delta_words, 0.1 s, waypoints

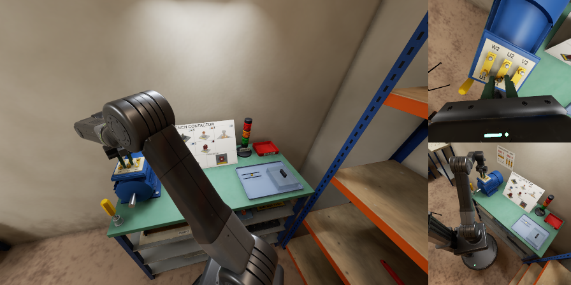R -398 494 511, 0 100 0, 73 0 68, 21. Base. Camera 739, 0 59 81, 100 0 0

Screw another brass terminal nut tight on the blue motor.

R right 0 ccw 29 close 15 B500501500
